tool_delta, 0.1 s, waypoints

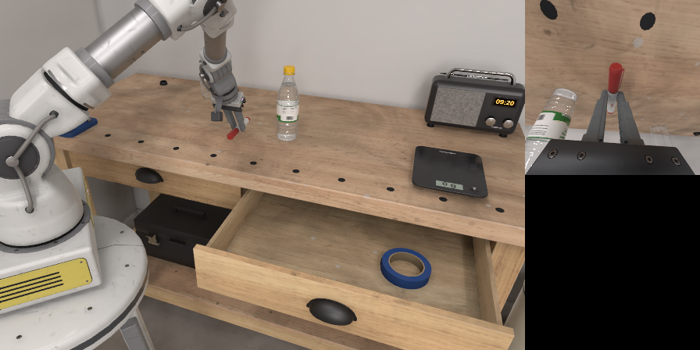R -69 488 1068, 17 86 48, -94 -1 35, 16. Camera 699, 0 52 85, 100 0 0

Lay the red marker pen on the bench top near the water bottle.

R450525542501499501485
